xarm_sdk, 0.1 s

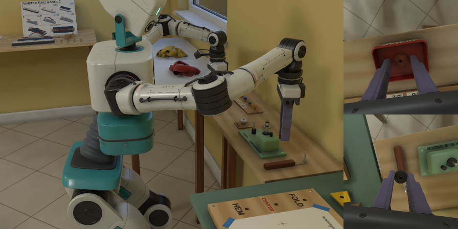R 526 -282 112, -1 0 -100, 18 98 0, 25. L 419 288 29, 0 0 -100, -14 99 0, 42. Base. Camera 127 -1374 648, 5 92 -38, 100 -7 -3
right.set_servo_cartesian([526.4, -281.9, 112.3, -179.8, -0.3, 169.4])
right.set_gripper_position(166)
left.set_servo_cartesian([419.3, 288.2, 28.8, 179.8, -0.1, -172.0])
left.set_gripper_position(278)
base.move(0.0, 0.0, 0.0)

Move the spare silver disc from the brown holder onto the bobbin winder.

right.set_servo_cartesian([526.4, -281.8, 112.6, -179.8, -0.3, 169.4])
right.set_gripper_position(0)
left.set_servo_cartesian([420.1, 287.6, 56.8, 179.8, -0.1, -172.0])
base.move(-0.1, 0.0, 0.0)
